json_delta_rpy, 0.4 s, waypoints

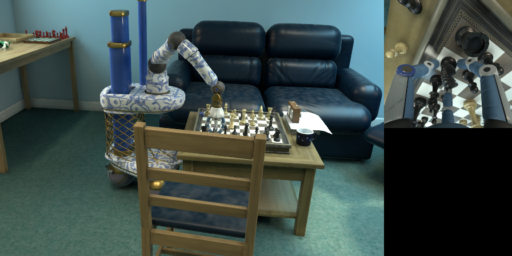R 437 -283 80, 0 1 -100, -4 100 1, 39, tips 0 -27 146, 24 14 147, -24 14 147. Base. Camera 471 -2176 839, -8 93 -36, 99 10 3

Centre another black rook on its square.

{"arm": {"position": {"x": -13.0, "y": -1.7, "z": 55.2}, "rotation": {"roll": -0.1, "pitch": -0.1, "yaw": 2.1}, "thumb": {"thumb_x": 0.0, "thumb_y": 0.1, "thumb_z": 0.0}, "index": {"index_x": -0.5, "index_y": -0.3, "index_z": 0.0}, "middle": {"middle_x": 0.5, "middle_y": -0.3, "middle_z": 0.0}}, "base": {"forward": 0.2, "left": 0.1, "turn_left": 0.0}}
